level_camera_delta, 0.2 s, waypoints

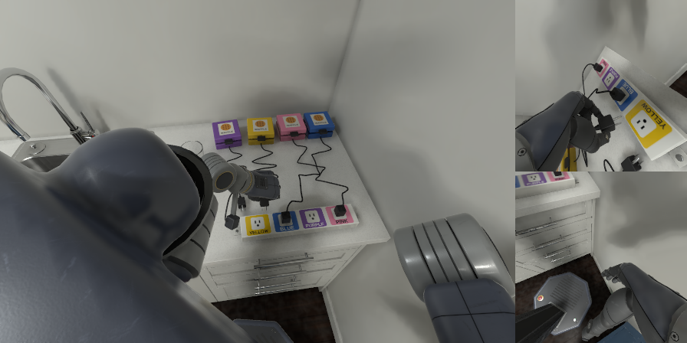R 266 618 -101, -53 84 -9, 60 45 67, 96, tips 15 -12 123, 21 106 124, 4 106 125, -13 107 122, -28 104 102. L 18 583 369, -4 94 33, -100 -1 -8, 10, tips 15 -30 123, 15 -65 125, 7 -45 63, -10 -42 56, -22 -42 51. Base. Head 48 51. Camera 677, 0 78 63, 100 0 0

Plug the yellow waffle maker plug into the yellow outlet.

R500500500499500500500 L488490467540498503490t501483495i503518494m500501501r500500500l500500501 B500500499 E500500
